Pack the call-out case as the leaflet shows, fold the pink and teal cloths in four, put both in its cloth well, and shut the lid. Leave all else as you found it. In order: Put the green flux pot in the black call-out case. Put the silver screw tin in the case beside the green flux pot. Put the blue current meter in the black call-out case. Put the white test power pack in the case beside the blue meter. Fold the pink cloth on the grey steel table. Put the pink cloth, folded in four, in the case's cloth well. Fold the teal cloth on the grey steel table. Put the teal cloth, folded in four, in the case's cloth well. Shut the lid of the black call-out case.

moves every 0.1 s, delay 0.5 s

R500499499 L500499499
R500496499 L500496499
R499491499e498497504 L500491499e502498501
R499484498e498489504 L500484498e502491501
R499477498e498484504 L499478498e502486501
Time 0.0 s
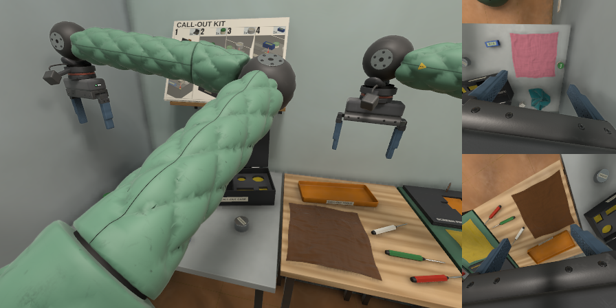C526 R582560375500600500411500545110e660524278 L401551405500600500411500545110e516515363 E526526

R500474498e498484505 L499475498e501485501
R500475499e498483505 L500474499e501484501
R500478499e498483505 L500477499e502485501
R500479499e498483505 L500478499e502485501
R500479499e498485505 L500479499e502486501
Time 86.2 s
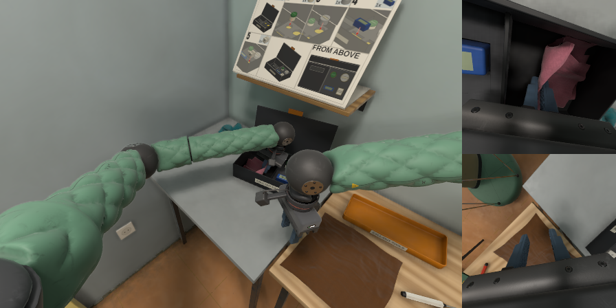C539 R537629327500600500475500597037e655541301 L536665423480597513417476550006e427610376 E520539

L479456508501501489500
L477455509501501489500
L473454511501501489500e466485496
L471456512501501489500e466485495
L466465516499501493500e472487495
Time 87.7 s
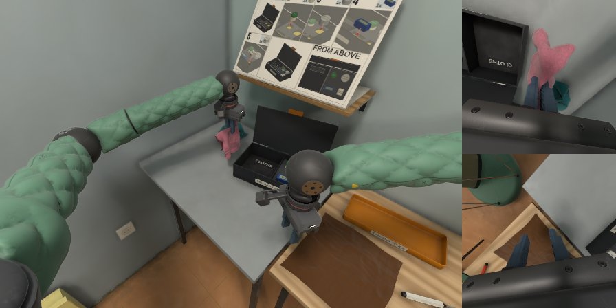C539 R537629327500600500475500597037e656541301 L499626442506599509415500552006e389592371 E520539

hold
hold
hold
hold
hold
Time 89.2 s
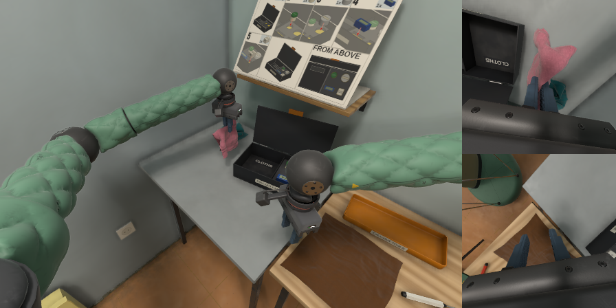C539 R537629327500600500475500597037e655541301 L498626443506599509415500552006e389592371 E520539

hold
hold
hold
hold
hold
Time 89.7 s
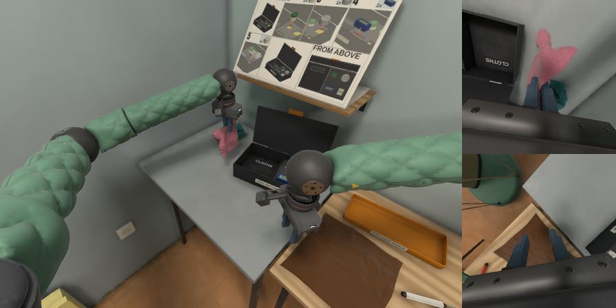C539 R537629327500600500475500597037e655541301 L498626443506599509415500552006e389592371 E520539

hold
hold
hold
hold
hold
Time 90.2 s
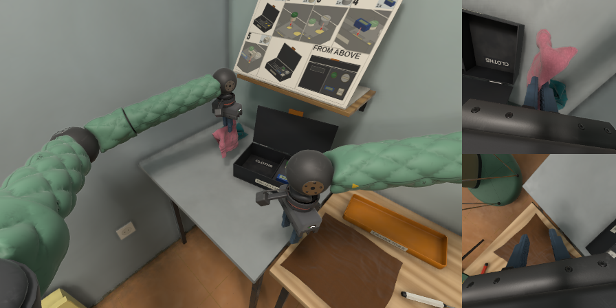C539 R537629327500600500475500597037e655541301 L498626443506599509415500552006e389592371 E520539

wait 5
L507497494
L516496488502500499500
L529495480504500498500
L540494474505500497500e519507506
L548494469505500497500e526508508
L550494468506500497500e530509509
L549497468504500497500e533510509
L549498469503500498500
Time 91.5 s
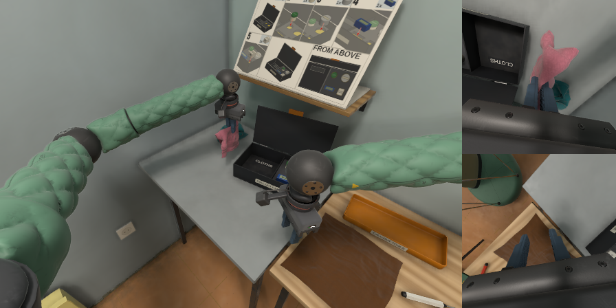C539 R537629327500600500475500597037e656541300 L504625438507599512415500552006e391594371 E520539

L548498471
L547499471501500499500
L547500471501500499500
L544503473
L532514482499500500500e531509502
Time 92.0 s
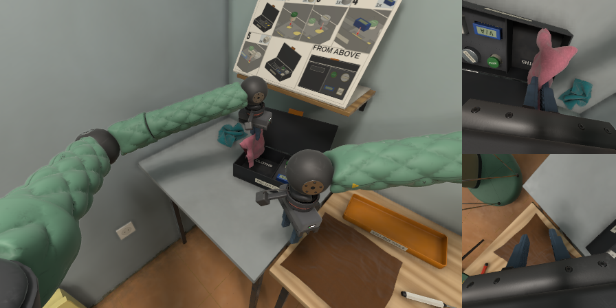C539 R537628327500600500475500597037e655541301 L530623422512597520415500552006e405597376 E520539

L516526491497500501500
L498531502494501501500
L486529509492501501500
L478526515491500501500
L476524516491501500500
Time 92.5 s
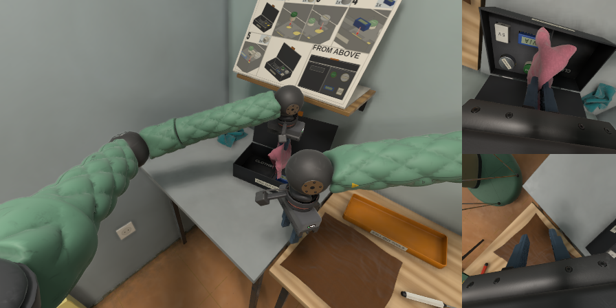C539 R536629327500600500475500597037e655541301 L552626409513597521414500552006e424602378 E520539

L476521517492501500500
L475521517492500500500
L476520517492500500500
L476519517493500500500
L477521516494500500500
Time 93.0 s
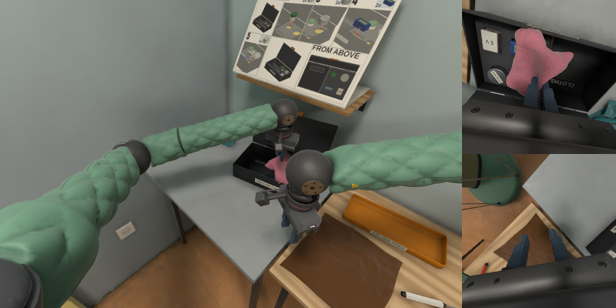C539 R537629327500600500475500597037e655541301 L546642414511599507415506552006e420607375 E520539

L480521514495500499500e497505497
L484520512496500498500e498504498
L485519511e499506497
L489517507499500499500
L492512505
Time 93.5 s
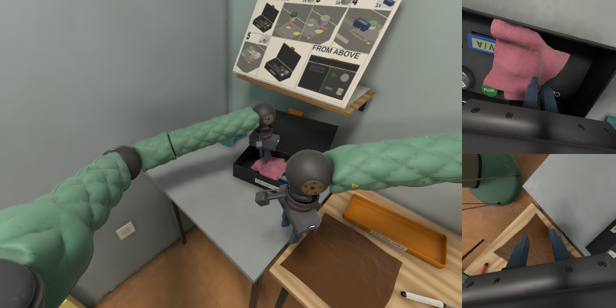C539 R537629327500600500475500597037e655541301 L534653423511599494415513551006e414610373 E520539

L496506502
hold
hold
hold
hold
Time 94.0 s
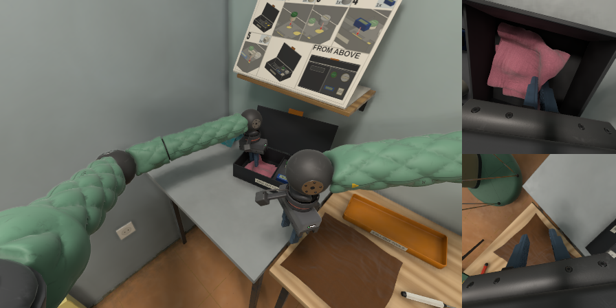C539 R537629327500600500475500597037e655541301 L526665429513598488416518551006e410613370 E520539

L500498499500500500517
hold
hold
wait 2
L500493499502500500500
L498489500504500501500
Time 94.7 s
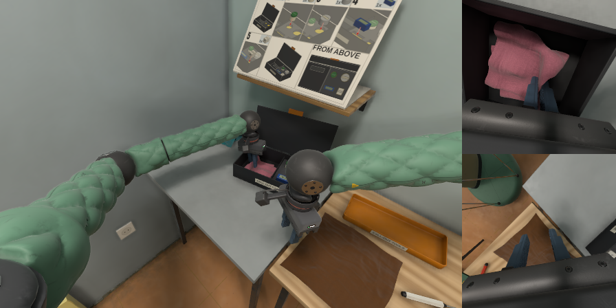C539 R537629327500600500475500597037e655541301 L525665430513598488416518551016e410613370 E520539

L495490503505500503500
L492495504505500505500
L492501504504500505500
L493504503503500505500
L496497500503500503500
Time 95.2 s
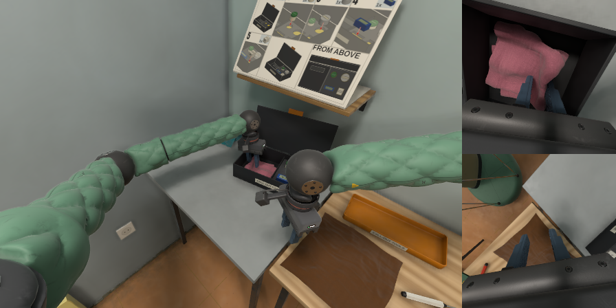C539 R537629327500600500475500597037e655541301 L525663430513599491415516551023e409612370 E520539

L499486496
L499473492503500500500
L500463488504500500504
L501459480507500499500e490488502
L499461474509501498507e484489499
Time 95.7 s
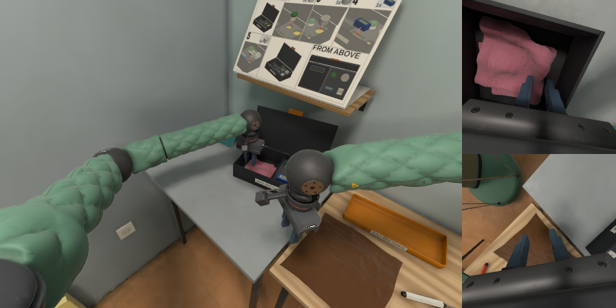C539 R537629327500600500475500597037e655541301 L521663432505600498415506552023e408610371 E520539

L482469485506504499500e479489497
L466480503501507502500e478487497
L456493522495510504500
L455502535492511506504
L461506546494510505500
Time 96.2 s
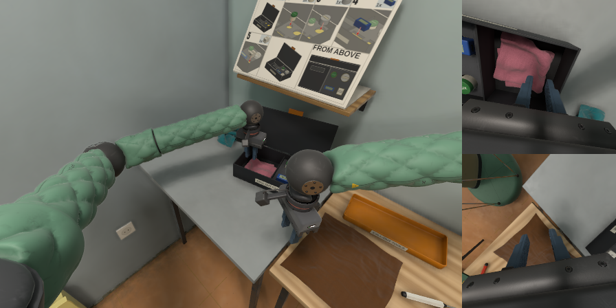C539 R537629327500600500475500597037e655541301 L521647426506600507415502552030e403606372 E520539

L473505551497510503504
L485504555499509502500
L492504557500508501504
L496504555501507500500e538492516
L497503548501507500500
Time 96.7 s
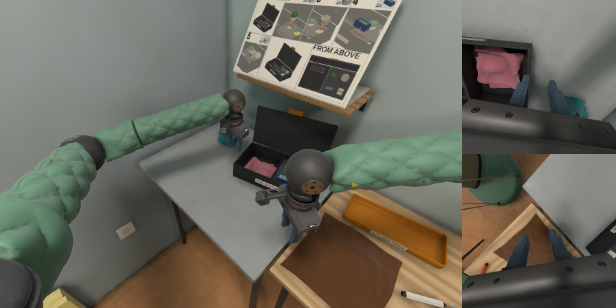C539 R537628327500600500475500597037e656541301 L500643438502600502425500566034e392598371 E520539

L498501536501505500500
L499501522501503500500
L500499509
hold
L501498499
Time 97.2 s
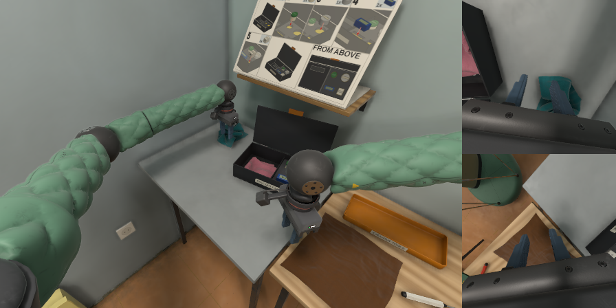C539 R537629327500600500475500597037e655541300 L495646464501600499435501576042e402595375 E520539

L501498499
hold
hold
L502504499
L503511500500499501493
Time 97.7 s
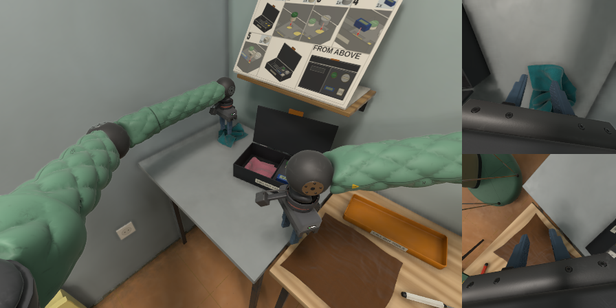C539 R537629326500600500475500597037e655541301 L494647473501600500438500578042e409593378 E520539

L504521502500498501500
L505528504500498500495
L504529503501498500500
L504525501
L502520500500499500500
L501517499
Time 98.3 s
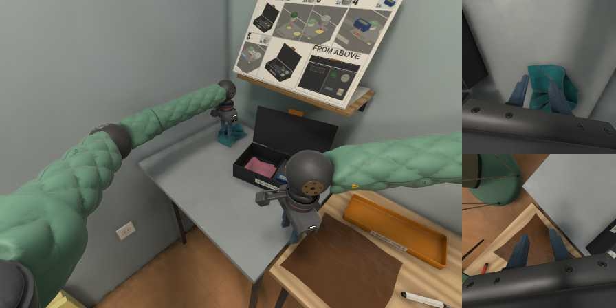C539 R537629327500600500475500597037e655541301 L495650473500600500437500578035e410594378 E520539

L501515499
L501511499501500500490e514503502
L501505499
L500502498500501500490
L500502498500502500490
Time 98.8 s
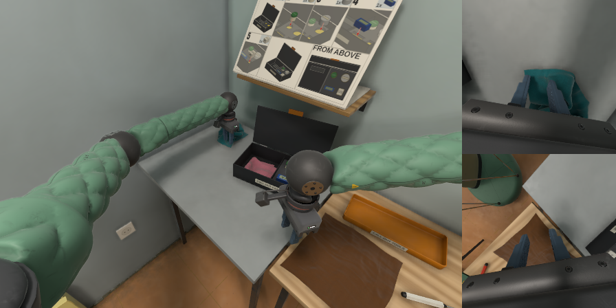C539 R537629326500600500475500597037e655541300 L497666475500600500435500576032e416601377 E520539

L500502499
L500502499500501501497
L500502499500500501494
L500502498500500500495
hold
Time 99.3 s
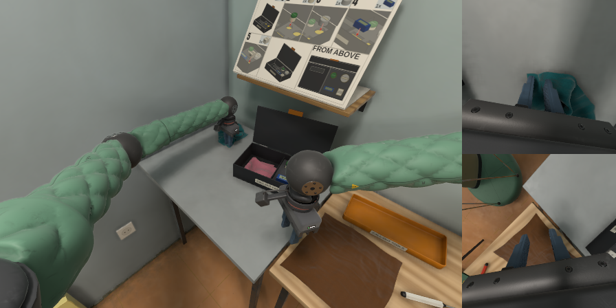C539 R537629327500600500475500597037e655541301 L497669475500600500436500577013e416601377 E520539

hold
hold
hold
hold
hold
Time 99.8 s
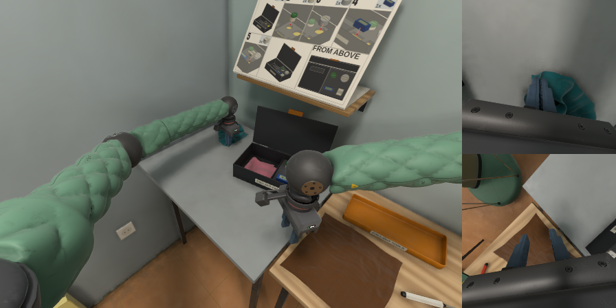C539 R537629327500600500475500597037e655541301 L497669476500600500437500577003e416601377 E520539

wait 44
R496498500503496498500 L498495496500503501500
R489497503506491496500 L496485493500506501500
R479495506510484493500 L492469489500510500500
R471494509513478491504 L489456484500515500500
R466493510515475490500e455482534 L487449482500517500500
R465493511516474489506e451480533 L488447481500518500500
R465492512516473489500e450479530 L488446480500519500500
R465491512516473489500 L489448478499519500500
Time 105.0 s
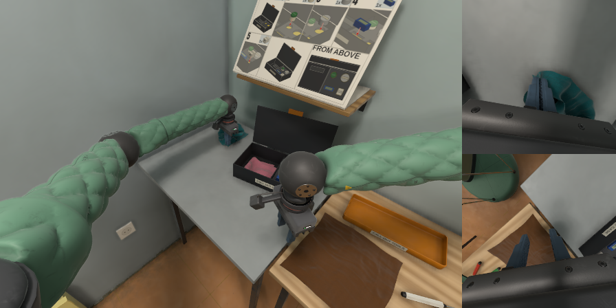C539 R532628328505600509462494592037e648538307 L495663473499600500444499583003e411599376 E520539

R464491512517472489500 L489448474499519500500
R462492512516473490504 L489451468499520500500e480483497
R461491512516473489500 L488450463500521500500e476480495
R461490511517472489500 L488452458500521500500
R463490509516474490500 L489455455499520500500
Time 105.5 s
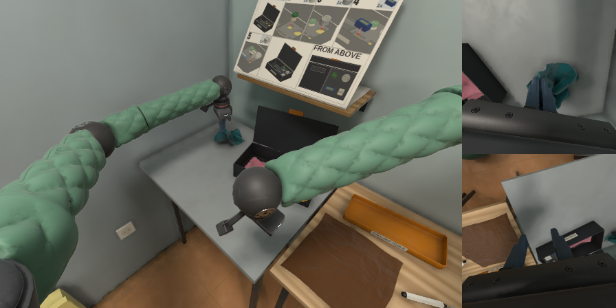C539 R514625335513590541422484560043e621526325 L489636463500600501474499597003e397588375 E520539

R466492508514476491503 L490457454499520500500
R474493507511481493500e470485502 L492457452499520501500
R484495504507488495500 L493458452499520501500
R493497501503494498500 L495459450499523500500
L496462448499525500500
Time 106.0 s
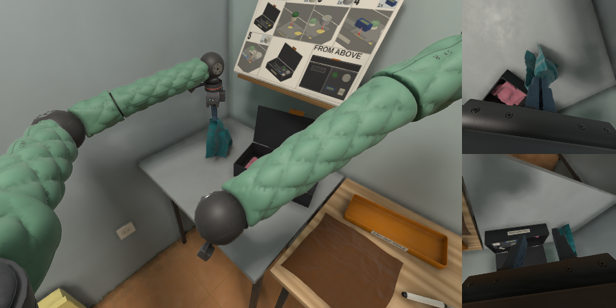C539 R493620342501572569401492510047e596515333 L483612444500600501511499599003e382578370 E520539

L499464446499528500500
L501466445499531500500e488484494
R500499498 L503470448500530500500e488474494
L504472452500527500500e488467494
L504479464499520500500e494477497
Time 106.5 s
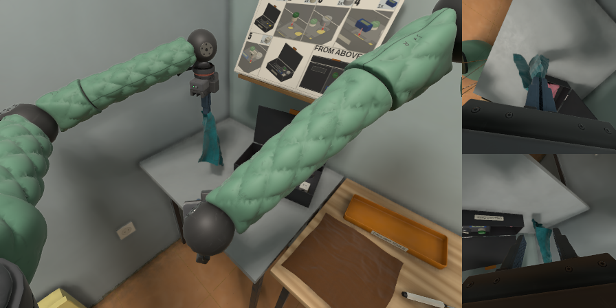C539 R485619345492564576401500489050e586509334 L479591418500600501550499587003e370571365 E520539

L503487477499512500500e498491499
L502494489499506500500
hold
hold
R500498498501500500500
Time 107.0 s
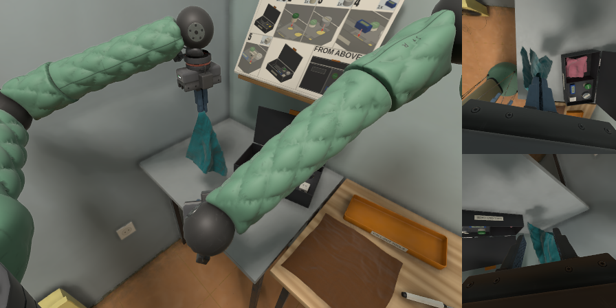C539 R485619345492564576401500489050e586509334 L479578395500600501584499555003e364561362 E520539

hold
hold
hold
R501499499
hold
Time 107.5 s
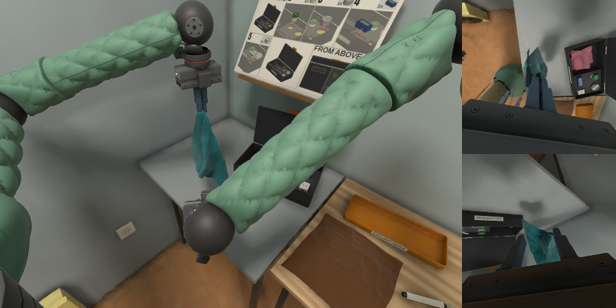C539 R485619345492564576401500489050e586509334 L479576391500600500588500548003e363557361 E520539

R501499499
hold
hold
hold
hold
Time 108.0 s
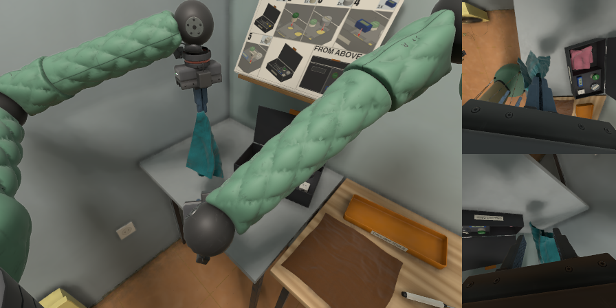C539 R485619345492564577401500489050e586509334 L479576391500600500588500548003e363557362 E520539

hold
hold
hold
hold
hold
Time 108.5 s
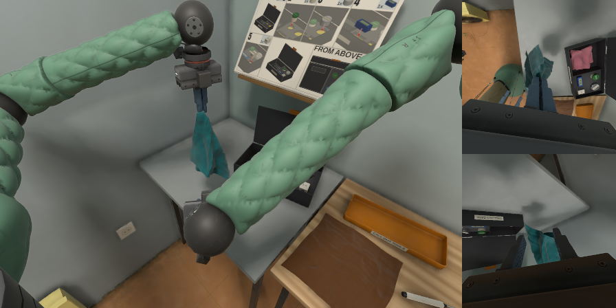C539 R485619345492564577401500489050e586510334 L479576391500600500588500548003e363557362 E520539

hold
hold
hold
hold
hold
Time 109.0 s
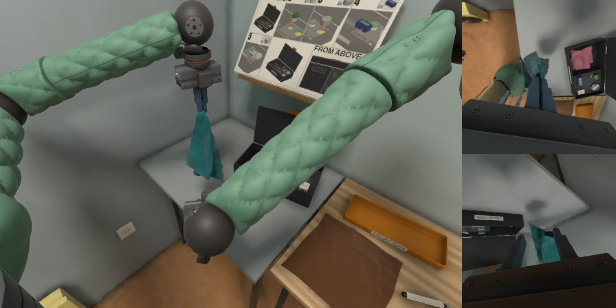C539 R485619345492564577401500489050e586510334 L479576391500600500588500548003e363557362 E520539

hold
hold
hold
hold
hold
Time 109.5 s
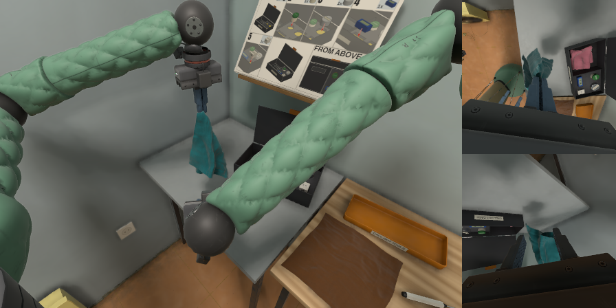C539 R485619345492564577401500489050e586510334 L479576391500600500588500548003e363557362 E520539

hold
hold
hold
hold
hold
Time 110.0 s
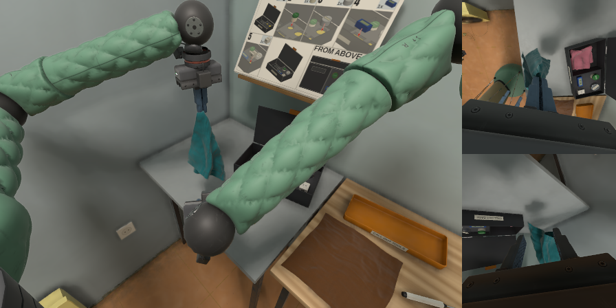C539 R485619345492564577401500489050e586510334 L479576391500600500588500548003e363557362 E520539

hold
hold
hold
hold
hold
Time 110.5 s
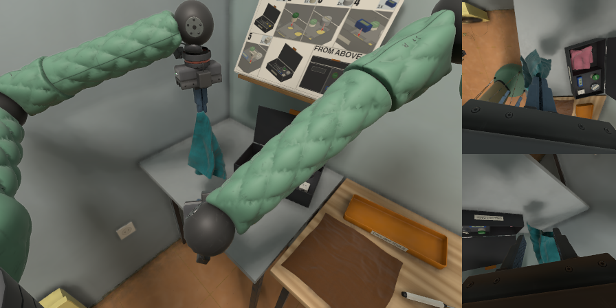C539 R485619345492564577401500489050e586510334 L479576391500600500588500548003e363557362 E520539

hold
hold
hold
hold
hold
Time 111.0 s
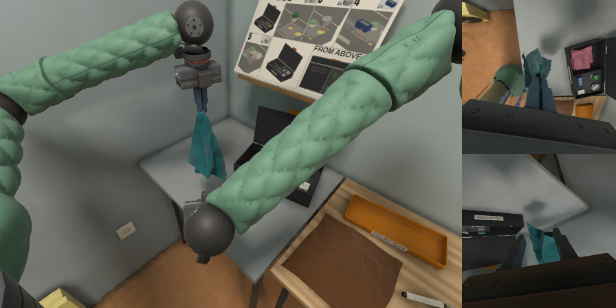C539 R485619345492564577401500489050e586510334 L479576391500600500588500548003e363557362 E520539

hold
hold
hold
hold
hold
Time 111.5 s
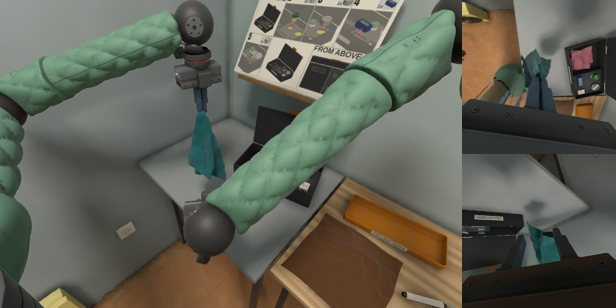C539 R485619345492564577401500489050e586510334 L479576391500600500588500548003e363557362 E520539

hold
hold
hold
hold
hold
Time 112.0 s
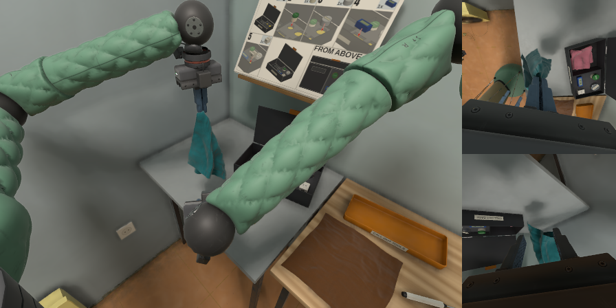C539 R485619345492564577401500489050e586510334 L479576391500600500588500548003e363557362 E520539

hold
hold
hold
hold
hold
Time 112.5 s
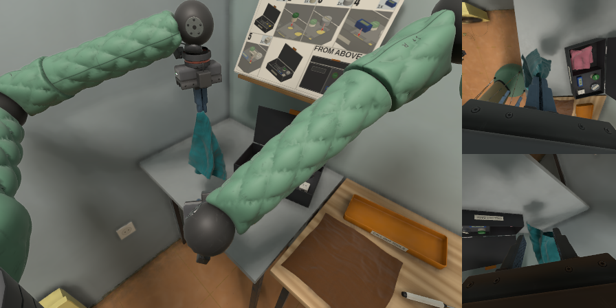C539 R485619345492564577401500489050e586510334 L479576391500600500588500548003e363557362 E520539

hold
hold
hold
R500498503501504500500 L501498498500495500500
R498496508502509500500 L501498498500488500500
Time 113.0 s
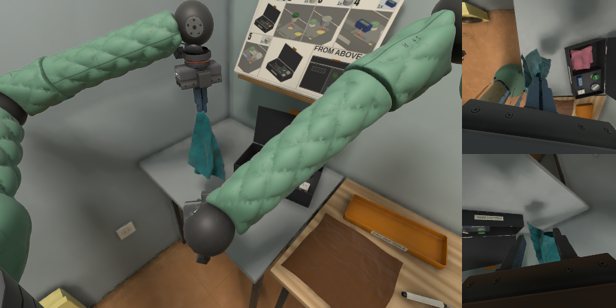C539 R485619345492564577401500489050e586510334 L479576391500600500588500548003e363557362 E520539

R496494515503516500500 L501498499500479500500
R495492522504521499500 L500498499500472500500
R494492525505524499500 L500498498500468500500
R495492522505524499500 L501498498500467500500e499498500
R496493516504519500500 L502498498500466500500
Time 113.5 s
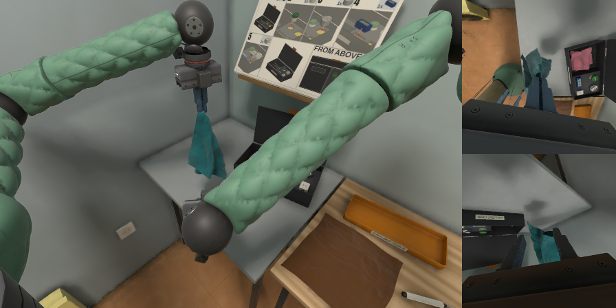C539 R485618347496563578400500495050e583510335 L479576391500600500584500555003e363557362 E520539

R498495510503512500500 L502497498500465500500
R500496504 L502498498500465500500
R501498500 L501498498501466500500
L501498498501466500500
L501498498500466500500
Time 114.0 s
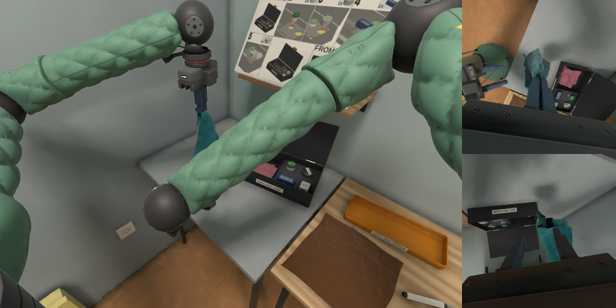C539 R482615359528557577406500534050e570515338 L480575391500600500540500592003e364556361 E520539

L500499499500465500500e499497500
L500499499500466500500
L501498498500467500500
L501498498500469500500
L501498498500476500500
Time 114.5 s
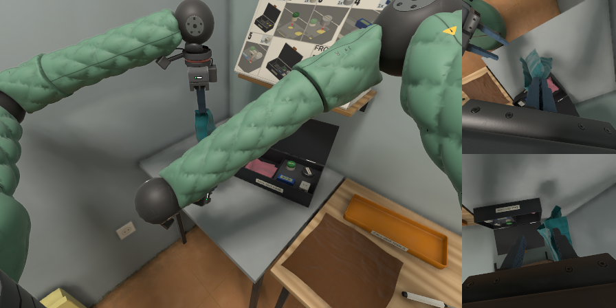C539 R482614360532556577408500538050e568516339 L480575391500600500477499597003e364556362 E520539

L501498498500484500500
L501498499500492500500
L501498499
hold
hold
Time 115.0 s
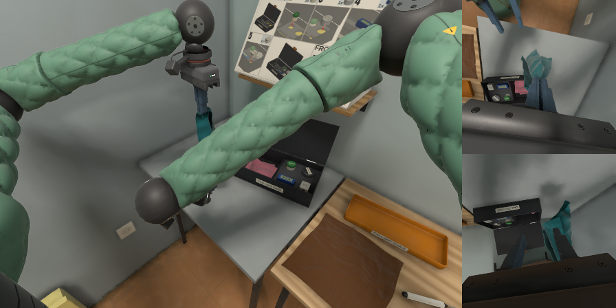C539 R482615360532556577408500538050e568516339 L479575391499600500428500569003e363554361 E520539

hold
hold
R500498498 L501498497
hold
R500498498
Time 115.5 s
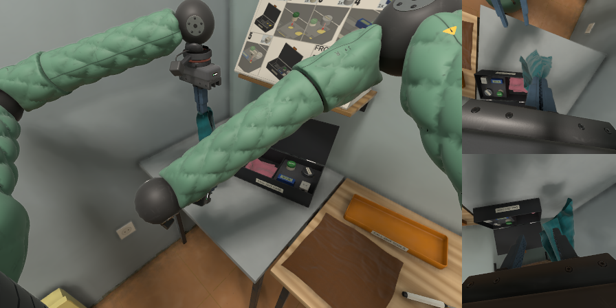C539 R482615360532556577408500538050e568516339 L479575391499600500423500564003e363554361 E520539

hold
hold
hold
hold
hold
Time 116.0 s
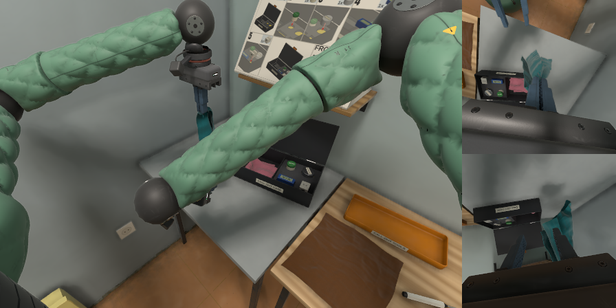C539 R482614360532556577408500538050e568516339 L480575391499600500423500564003e363554361 E520539

hold
hold
hold
hold
hold
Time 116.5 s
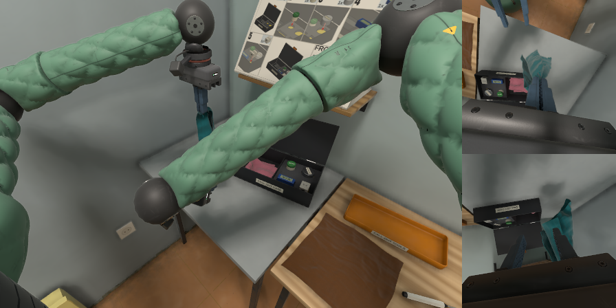C539 R482614360532556577408500538050e568516339 L479575391499600500423500564003e363554361 E520539

hold
hold
hold
hold
hold
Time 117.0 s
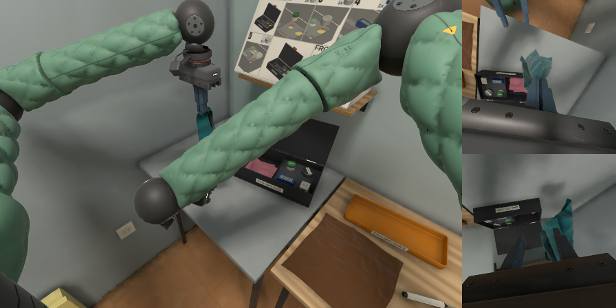C539 R482614360532556577408500538050e568516339 L480575391499600500423500564003e363554361 E520539

hold
hold
hold
R505499505501500500496
R510500514502500499486
